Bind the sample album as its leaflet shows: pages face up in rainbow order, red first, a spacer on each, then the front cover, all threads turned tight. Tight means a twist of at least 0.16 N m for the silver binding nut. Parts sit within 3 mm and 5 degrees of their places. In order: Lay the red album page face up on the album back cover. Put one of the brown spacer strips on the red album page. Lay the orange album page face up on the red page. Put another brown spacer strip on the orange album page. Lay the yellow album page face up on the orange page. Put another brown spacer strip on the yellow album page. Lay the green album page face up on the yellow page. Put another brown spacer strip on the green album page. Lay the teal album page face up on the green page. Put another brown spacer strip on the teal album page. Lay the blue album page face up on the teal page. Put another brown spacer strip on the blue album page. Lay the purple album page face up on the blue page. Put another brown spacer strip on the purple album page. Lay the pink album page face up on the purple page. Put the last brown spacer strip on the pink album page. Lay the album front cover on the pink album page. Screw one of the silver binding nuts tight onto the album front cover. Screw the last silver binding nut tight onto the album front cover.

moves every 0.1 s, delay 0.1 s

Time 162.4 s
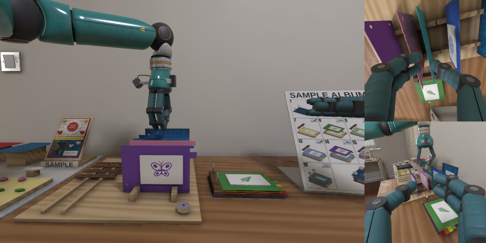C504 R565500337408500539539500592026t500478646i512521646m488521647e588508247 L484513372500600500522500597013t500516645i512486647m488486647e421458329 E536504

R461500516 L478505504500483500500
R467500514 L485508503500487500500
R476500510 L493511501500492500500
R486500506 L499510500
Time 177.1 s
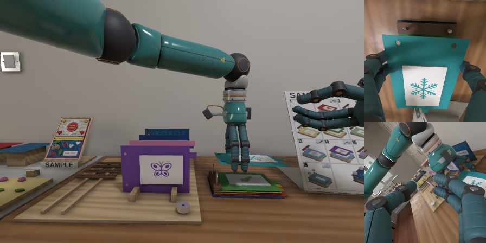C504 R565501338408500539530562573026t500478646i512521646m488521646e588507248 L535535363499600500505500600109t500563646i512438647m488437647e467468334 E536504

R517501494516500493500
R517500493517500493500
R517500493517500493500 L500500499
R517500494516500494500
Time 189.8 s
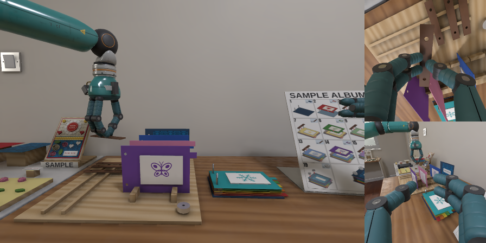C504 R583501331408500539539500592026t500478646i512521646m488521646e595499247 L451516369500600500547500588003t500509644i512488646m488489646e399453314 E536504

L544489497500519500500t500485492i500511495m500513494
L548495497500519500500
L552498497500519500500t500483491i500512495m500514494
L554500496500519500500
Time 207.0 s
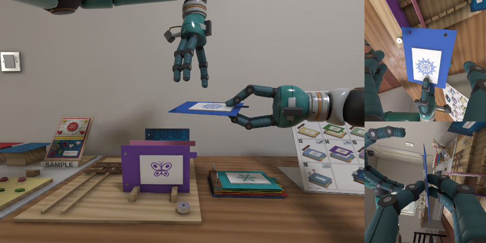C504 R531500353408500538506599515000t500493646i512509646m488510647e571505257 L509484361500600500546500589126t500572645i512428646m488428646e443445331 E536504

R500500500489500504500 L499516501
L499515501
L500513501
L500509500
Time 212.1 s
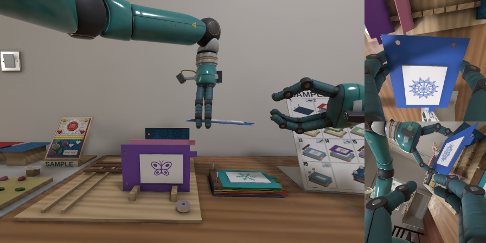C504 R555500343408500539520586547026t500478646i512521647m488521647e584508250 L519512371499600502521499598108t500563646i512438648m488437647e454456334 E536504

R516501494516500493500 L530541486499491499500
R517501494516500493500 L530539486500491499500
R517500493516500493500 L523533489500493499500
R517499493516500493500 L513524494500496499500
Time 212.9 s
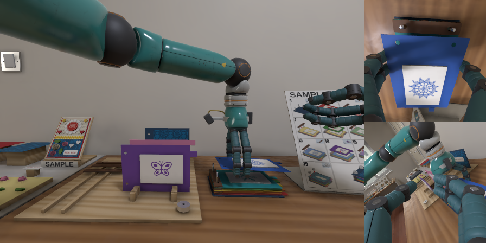C504 R570500337408500539534547581026t500478646i512521647m488521647e590505248 L536537364500600501505499600108t500563646i512438648m488438647e467469334 E536504

R517501493516500493500
R517500493516500493500
R516500494516500493500
R515500494515499493500
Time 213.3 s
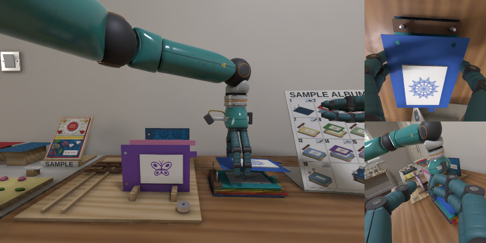C504 R577500334408500539538522590026t500478646i512521647m488521647e593503247 L536537364500600501505499600108t500563646i512438648m488438647e467469334 E536504

R513500495512500495500
R509500497509500497500
R504501498505500498500
R501499499
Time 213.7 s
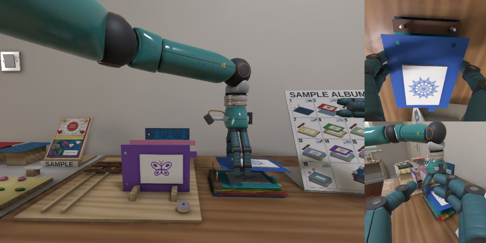C504 R583500332408499539539501592026t500478646i512521647m488521647e595499247 L536537364500600501505499600108t500563646i512438648m488438647e467469334 E536504

hold
hold
hold
L494502501500500499500
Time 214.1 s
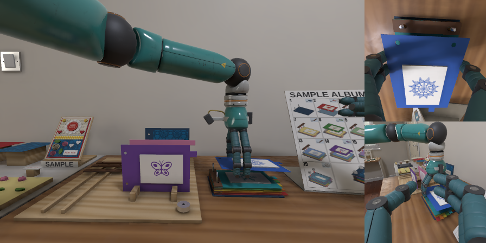C504 R583500331408500539539500592026t500478646i512521647m488521647e595499247 L536537364500600501505499600108t500563646i512438648m488438647e467469334 E536504

L488504501501500497500
L488506501
L493507501501500498500
L497507501
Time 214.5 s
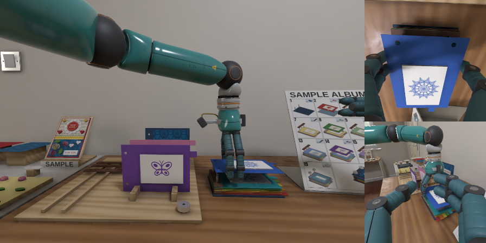C504 R583500331408500539539500592026t500478646i512521647m488521647e595499247 L532539364503600501505498600108t500563646i512438648m488438647e462469335 E536504

L499506501
L500506500
L500506500
L500506500
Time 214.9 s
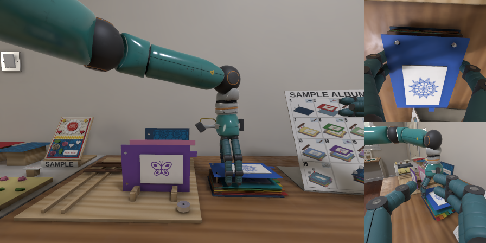C504 R583500331408500539539500592026t500478646i512521647m488521647e595499247 L532542364504600502505498600108t500563646i512438647m488438647e460471335 E536504

L500505500
L500503500
hold
hold
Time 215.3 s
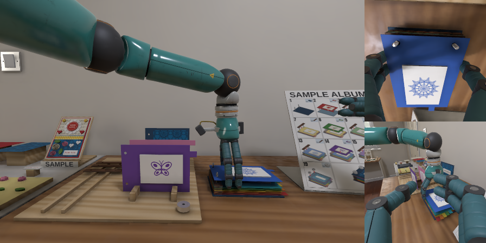C504 R583500331408500539539500592026t500478646i512521647m488521647e595499247 L532544364504600502505498600108t500563646i512438647m488438647e461472335 E536504

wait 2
L500503500
L500505500
L500506500
L499506500
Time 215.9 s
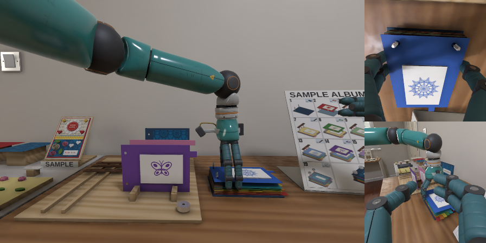C504 R583500331408500539539500592026t500478646i512521647m488521647e595499247 L532545364504600502505498600108t500563646i512437647m488437647e461472335 E536504

hold
hold
L500503501t500476502i500517503m500518503
Lt500492501i500506501m500506501
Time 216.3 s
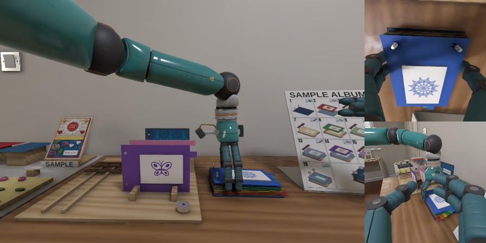C504 R583500331408500539539500592026t500478646i512521647m488521647e595499247 L532546364504600502505498600109t500563646i512437647m488437647e461473335 E536504

Lt500501500i500499500m500499500
Lt500502500i500499500m500498500
Lt500503500i500498500m500498500
Lt500503501i500497501m500497501
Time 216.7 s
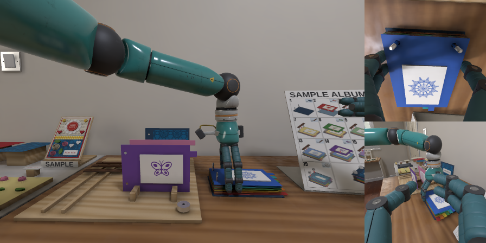C504 R583500331408500539539500592026t500478646i512521647m488521647e595499247 L532546364504600502505498600114t500566646i512434647m488434647e461473335 E536504

Lt500506500i500494500m500495500
Li500497500m500497500
hold
hold
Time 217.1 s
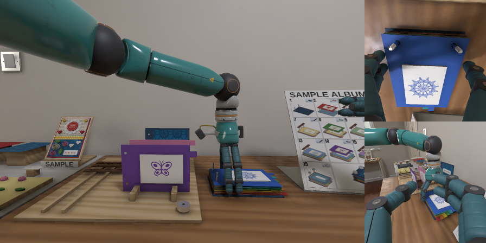C504 R583500331408500539539500592026t500478646i512521647m488521647e595499247 L532546364504600502505498600125t500572646i512430647m488430647e461473335 E536504

L500499500
L500494500t500499500
L500488500
L500479500
L500473500
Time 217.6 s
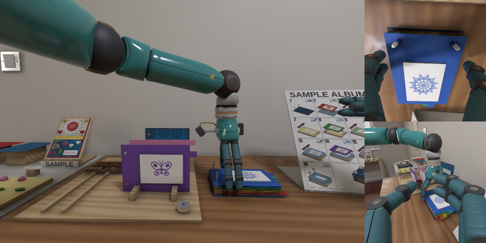C504 R583500331408500539539500592026t500478646i512521647m488521647e595499247 L532544364504600502505498600124t500571646i512430647m488430647e461472335 E536504

L500476500
L500485499
L500493500
hold
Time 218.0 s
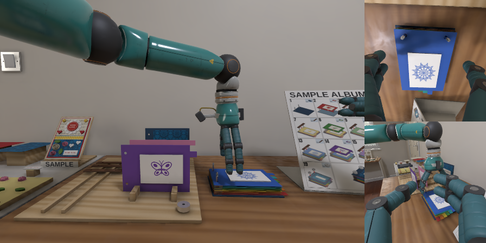C504 R583500331408500539539500592026t500478646i512521647m488521647e595499247 L532534364504600502505498600124t500571646i512430647m488430647e460467335 E536504

hold
hold
L498494500t500492500i500507500m500507500
L494486501t500488500i500511500m500511500
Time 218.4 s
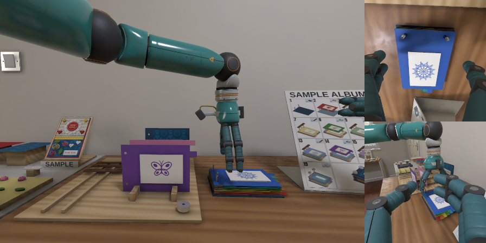C504 R583500331408500539539500592026t500478646i512521647m488521647e595499247 L531533364504600502505498600123t500571646i512430647m488430647e460467335 E536504

L486475502i500510499m500510499
L478468503t500493499i500510499m500510499
L470465505500500501500t500495500i500511500m500511500e475479498
L463468507t500495500i500512500m500512500
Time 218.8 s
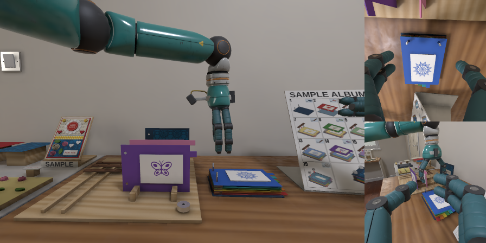C504 R583500331408500539539500592026t500478646i512521647m488521647e595499247 L524522365504600502505498600096t500558646i512444647m488444647e454462335 E536504

L458475508t500494500i500512500m500512500
L454484508499499501500t500492500i500512500m500512500
L452490508t500492500i500512500m500512500
L450495509t500492500i500512500m500512500
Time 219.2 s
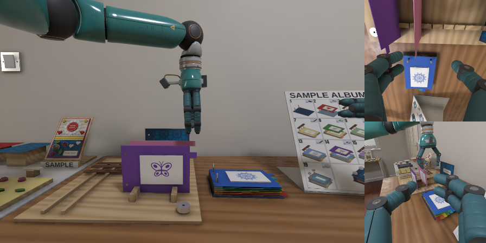C504 R583501331408500539539500592026t500478646i512521647m488521647e595499247 L503512369503600502504498600071t500549646i512461647m488461647e435456332 E536504

L450498509500500501500t500491500i500512500m500512500
L451499509t500491500i500512500m500512500
L450500509t500489500i500512500m500512500
L450501509499500501500t500488500i500505500m500505500
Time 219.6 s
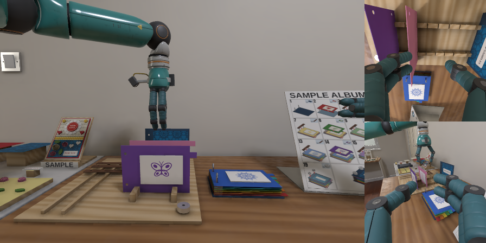C504 R583501331408500539539500592026t500478646i512521647m488521647e595499247 L483512373502600502504498600049t500540646i512473647m488473647e423455328 E536504

L451504509t500488500i500504500m500505500
L452507509500499501500t500487500
L453513508t500494498i500507498m500507498
L455520508t500497500i500501500m500501500
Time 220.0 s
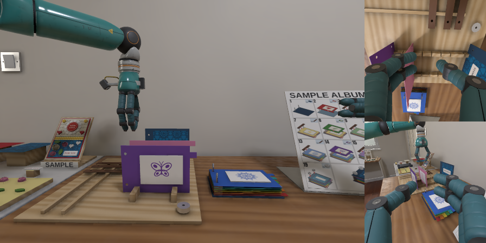C504 R583501331408500539539500592026t500478646i512521647m488521647e595499247 L462514376501600501503499600028t500525646i512479647m488479647e410455322 E536504

L459528508500500501500t500493498i500504499m500504499
L465534507t500486496i500509498m500508498
L472537505500500501500t500499500i500498500m500498500
L478537504500499501500
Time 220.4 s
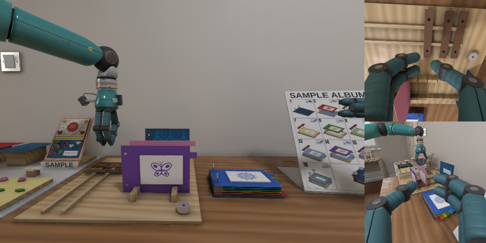C504 R583501331408500539539500592026t500478646i512521647m488521647e595499247 L443529379500600500503500600012t500515643i512485645m488485645e402456318 E536504

L487528503
L495518502t500503501i500497501m500497501
L499509501
hold
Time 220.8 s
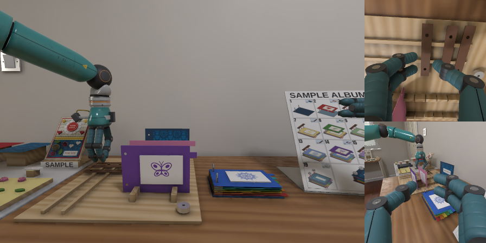C504 R583501331408500539539500592026t500478646i512521647m488521647e595499247 L440538380500600500502500600024t500521645i512479646m488480646e403458318 E536504

hold
hold
L500503500e502498501
L500508501e503499502
L501514501500501500500
